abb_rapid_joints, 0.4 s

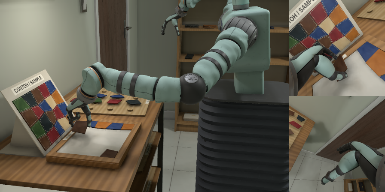R joints 32 141 -25 140 102 -51 90, 360 -375 275, 0 0 -100, 91 -42 0, 81, tips 13 -10 103, 18 89 104, 3 90 105. L joints 34 59 -14 77 88 -76 29, 561 430 59, -10 -17 -98, -100 2 10, 29, tips 13 -11 104, 13 -69 106, 6 -37 54. Torso joints 251. Base. Camera 146 1393 486, 19 -93 -30, -98 -20 0
T_ROB_R: MoveAbsJ [31.6,141.5,-25.2,139.6,101.9,-51.1,90.4], vmax, fine, tool0;
T_ROB_R: g_MoveTo 80.6;
T_ROB_R: Set_thumb [12.6,-10.4,103.3];
T_ROB_R: Set_index [17.8,89.0,104.3];
T_ROB_R: Set_middle [3.4,89.6,105.3];
T_ROB_L: MoveAbsJ [33.8,58.6,-14.0,77.0,87.8,-76.3,29.0], vmax, fine, tool0;
T_ROB_L: g_MoveTo 29.4;
T_ROB_L: Set_thumb [12.6,-11.3,104.3];
T_ROB_L: Set_index [13.2,-69.4,105.6];
T_ROB_L: Set_middle [5.5,-37.3,53.9];
Set_torso [250.7];
Set_base [0.0,0.0,0.0];

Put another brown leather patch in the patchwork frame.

T_ROB_L: MoveAbsJ [32.9,58.4,-13.4,74.5,87.9,-74.9,27.0], vmax, fine, tool0;
T_ROB_L: g_MoveTo 14.3;
T_ROB_L: Set_thumb [13.4,-17.7,104.3];
T_ROB_L: Set_index [13.6,-62.4,105.3];
T_ROB_L: Set_middle [5.5,-37.3,53.8];
Set_base [0.0,0.1,0.0];
